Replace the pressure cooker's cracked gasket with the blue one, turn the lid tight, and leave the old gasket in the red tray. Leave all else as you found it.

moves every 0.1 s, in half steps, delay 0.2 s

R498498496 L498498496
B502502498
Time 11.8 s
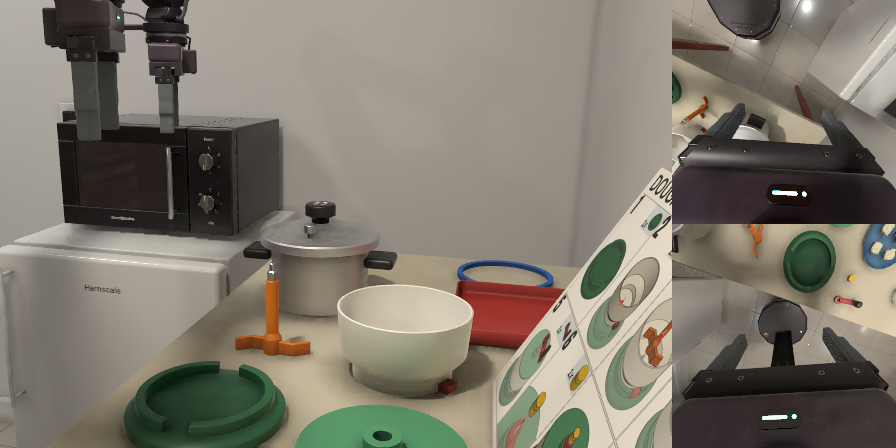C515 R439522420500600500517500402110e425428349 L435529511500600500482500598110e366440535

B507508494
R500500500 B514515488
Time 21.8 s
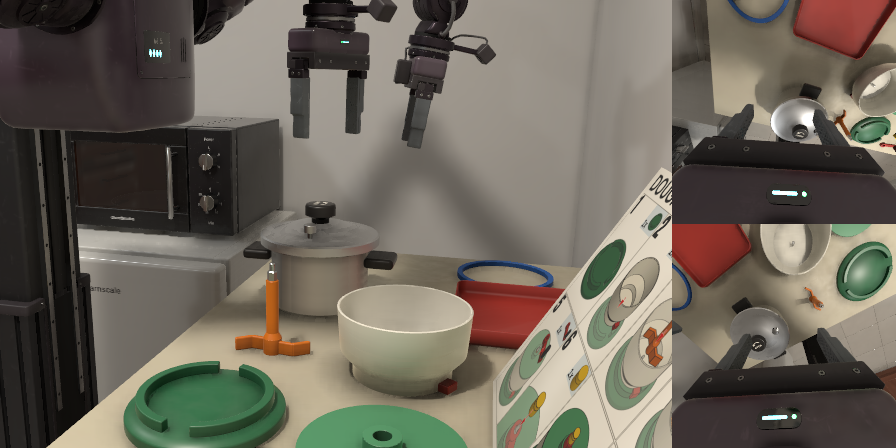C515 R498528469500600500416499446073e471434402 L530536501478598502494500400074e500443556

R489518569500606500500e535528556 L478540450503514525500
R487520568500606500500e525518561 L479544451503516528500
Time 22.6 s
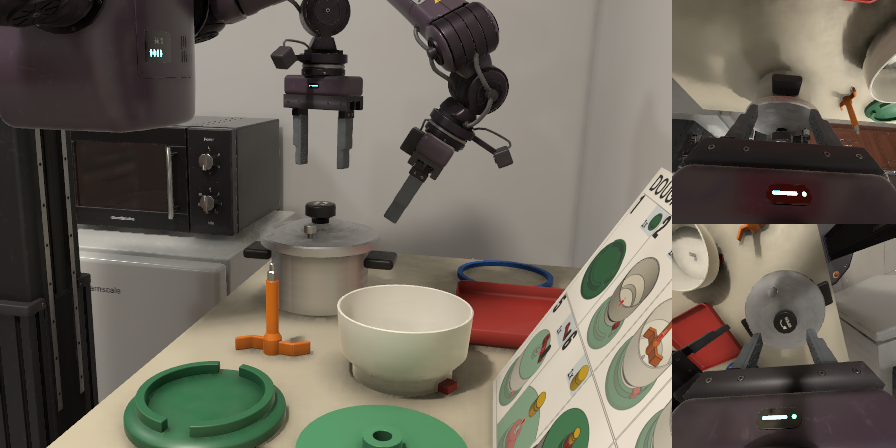C515 R496545491499600499418500558064e484448424 L523563485450586512477500403074e511462524

hold
R497498498 L497498498
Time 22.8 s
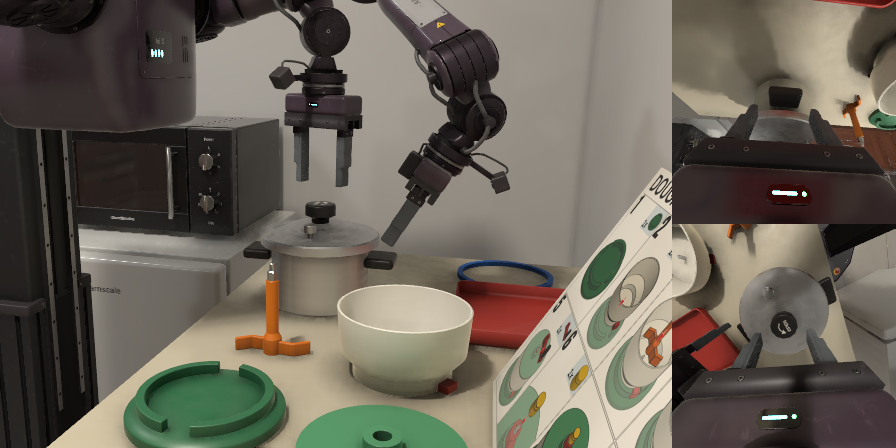C515 R496548491500600500419500558064e484450424 L522567485450586512477500403074e511465525

hold
hold
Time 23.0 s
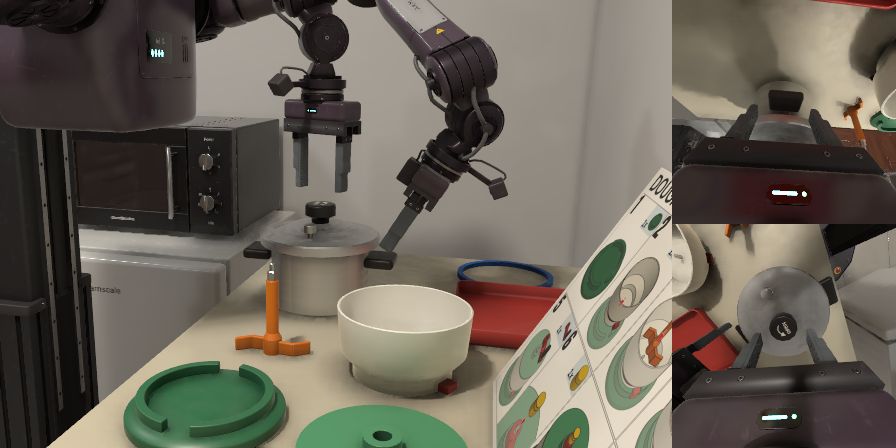C515 R496548491500600500419500558064e484450424 L522567485450586511477500403074e511465525

hold
hold
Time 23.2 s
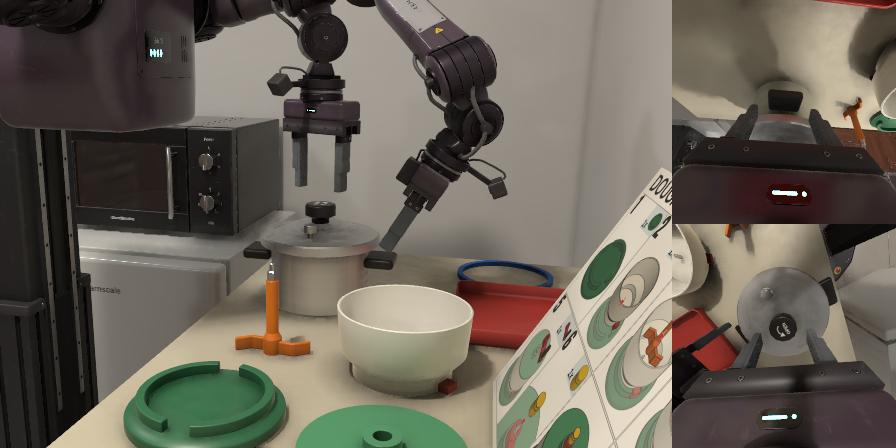C515 R496548491500600500419500558064e484450424 L522567485450586511477500403074e511465525

hold
hold
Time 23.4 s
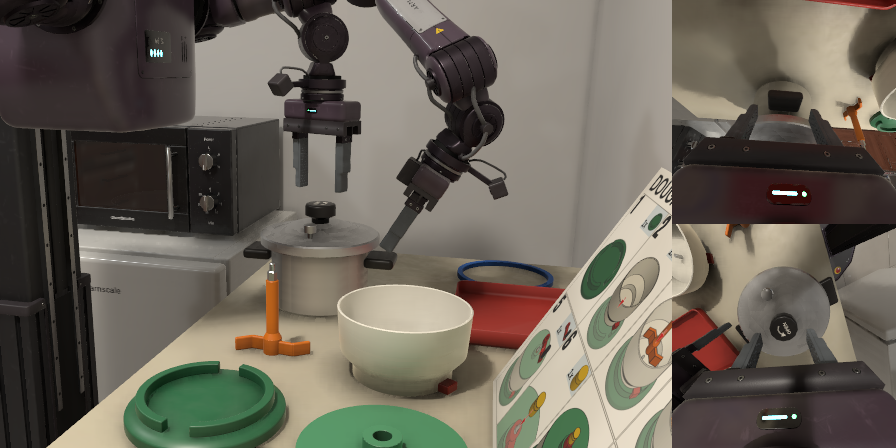C515 R496548491500600500419500558064e484450424 L522567485450586511477500403074e511465525

hold
R497498498
R495498497
hold
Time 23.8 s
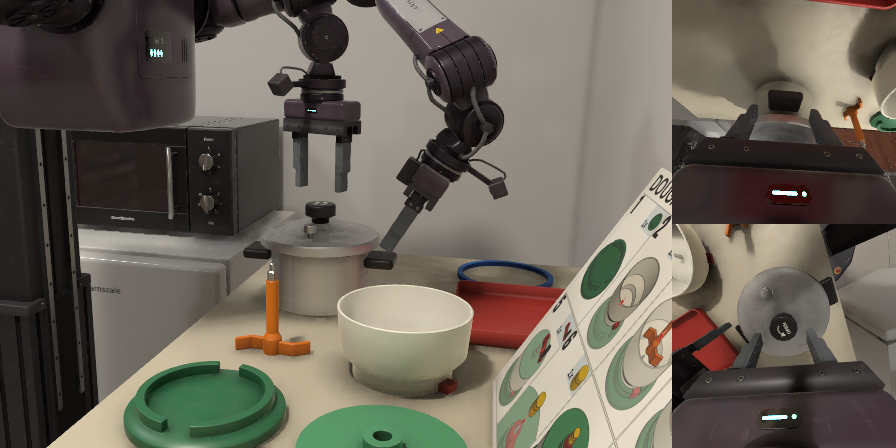C515 R496548491500600500419500558064e484450424 L522567485450586511477500403074e511465525

R496498500
hold
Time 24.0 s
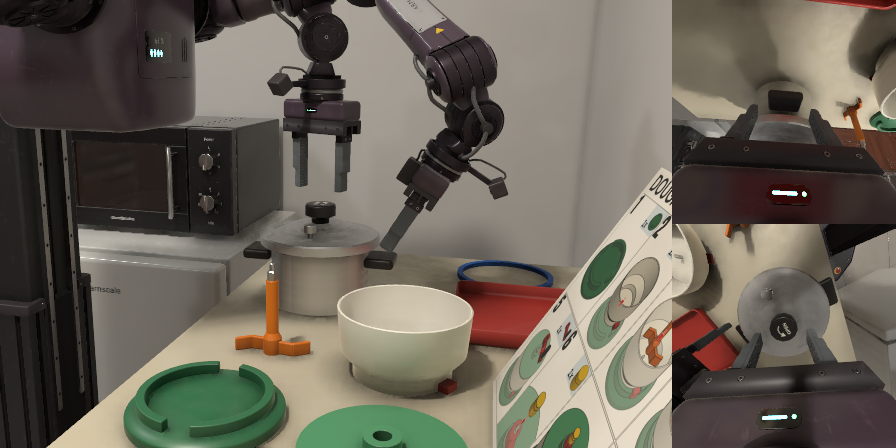C515 R496548491500600500419500558064e484450424 L522567485450586511477500403074e511465525

hold
R498516499 L493512500
R498534499 L489526502
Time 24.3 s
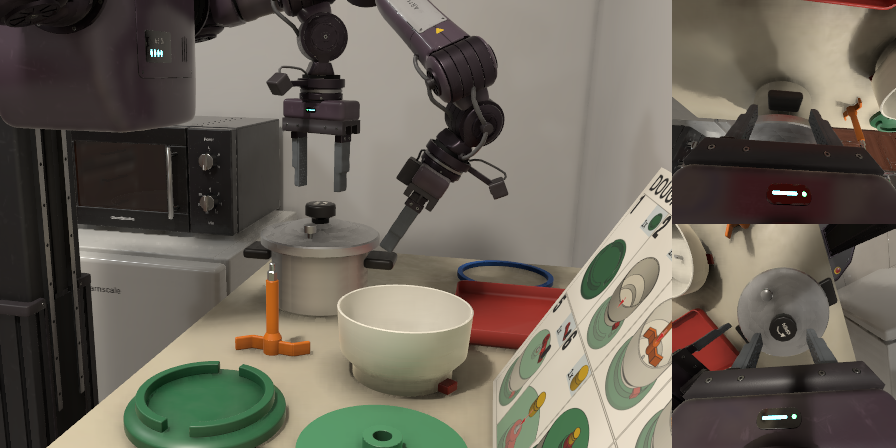C515 R495548491500600500419500558064e484450424 L522567485450586511477500403074e511465525

R498542499 L487534501
R498542499500502500500 L487534501
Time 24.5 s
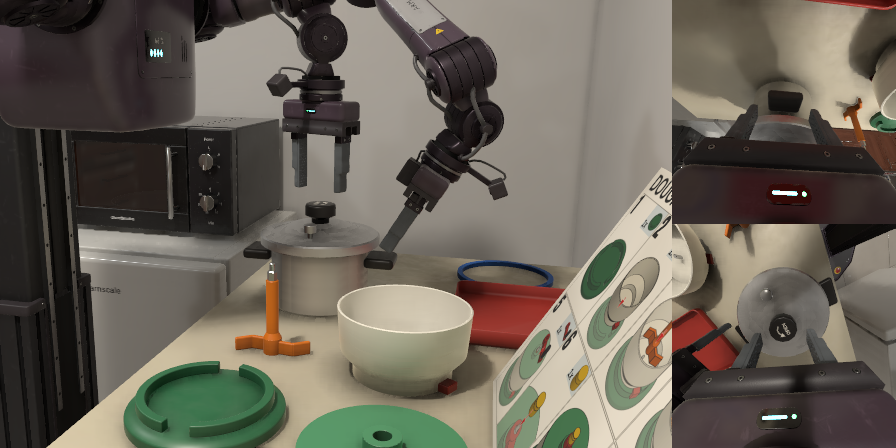C515 R495551491500600500419500558064e485452424 L521569485450586511477500403074e512467525

R498534499 L488526500
R497524498500500500460 L490518501500500500460
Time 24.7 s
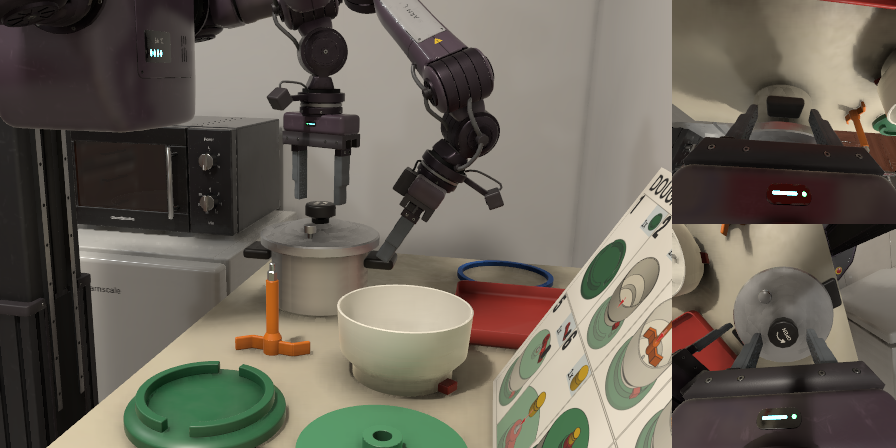C515 R496556491500600500419500558064e486454425 L520573485450586511477500403074e512469525

R498512499500500500460 L493508500500502500460
R498504499500500500460 L496502500500500500460
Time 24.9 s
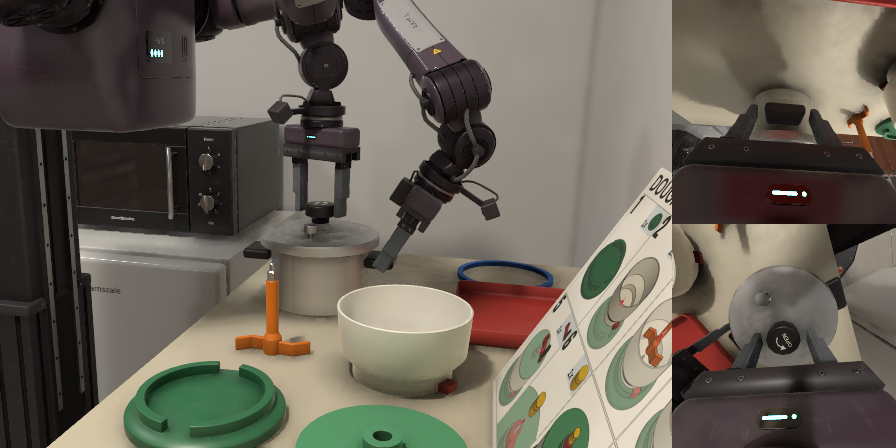C515 R496559491500600500419500559064e487456426 L520576485450586511477500403074e512471525

L498498499500500500460
R496498500501500498460 L498498499500500500460
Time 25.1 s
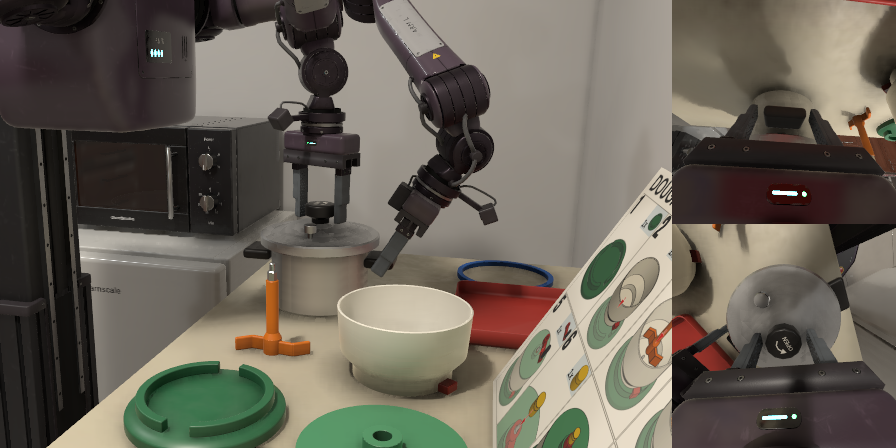C515 R496560491500600500419500559064e487457426 L519577486450586512476500403064e512471525

R496498500501500498460 L497498501500500500490
R496498500500498500490 L497498501500500500490
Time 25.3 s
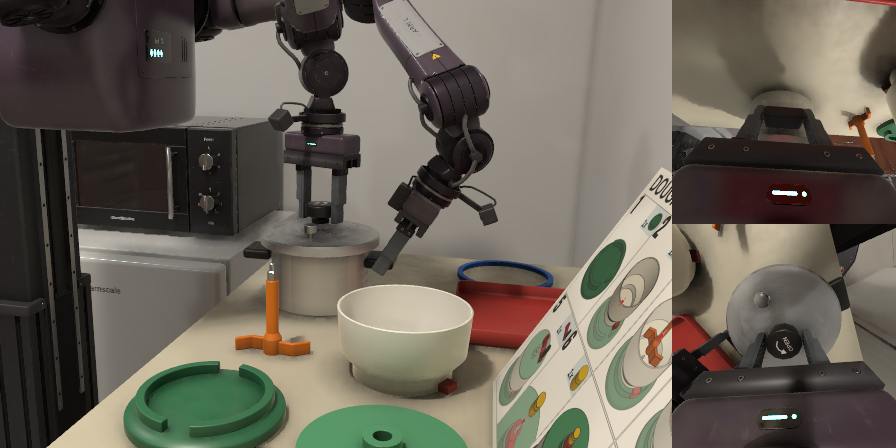C515 R496560491500600500419500559047e487457426 L519577485450586512477500403056e512471525

R496498500500482500490 L497498501500500500490
R496498500500462500490
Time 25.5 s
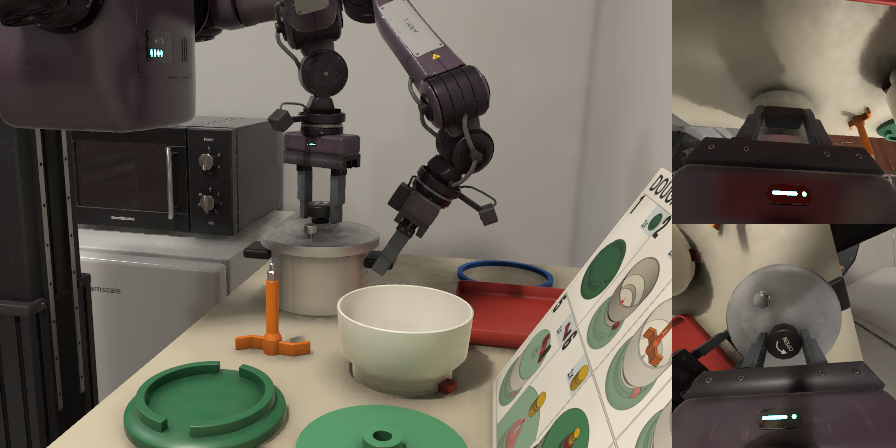C515 R496560491500600500419500559047e487457426 L519577485450586512477500403056e512471525

R496498500500438500500
R496498500500416500500
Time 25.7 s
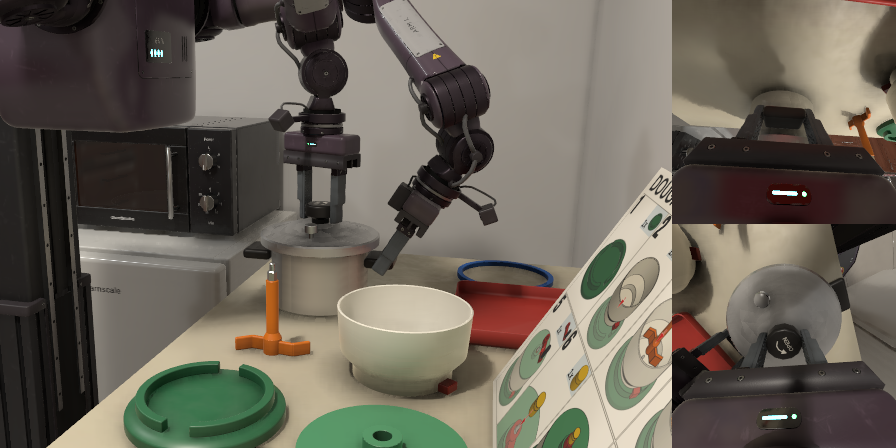C515 R496560491500600500414500551047e487456426 L519577486450586511477500403056e513471525

R496498500500400500500e486466517
R497498498500394500500
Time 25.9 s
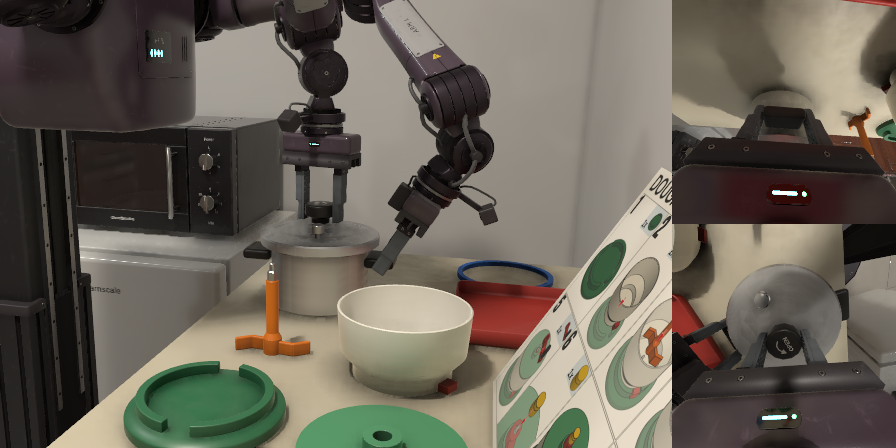C515 R496560491500600500402500518047e486453428 L519577486450586511477500403056e513471525

R498498499500392500500
R498498499500392500500
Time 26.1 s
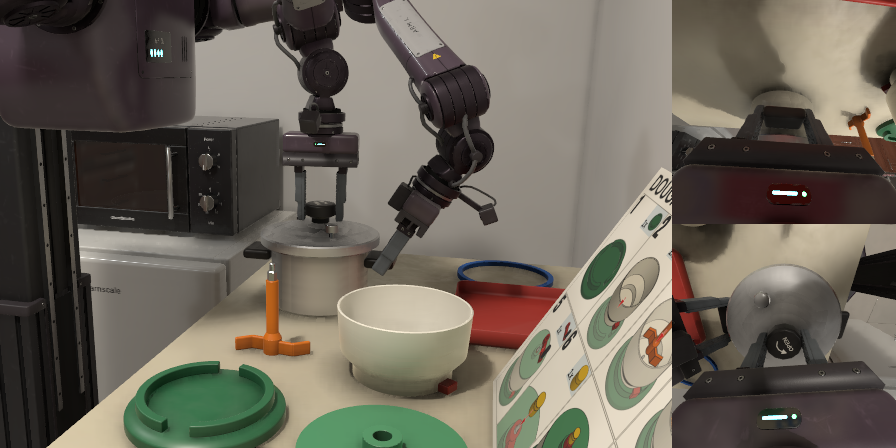C515 R496560491500600500401500487047e484449430 L519577486450586511477500403056e513471525

R498498499500394500500
R498498499500404500500e492488509
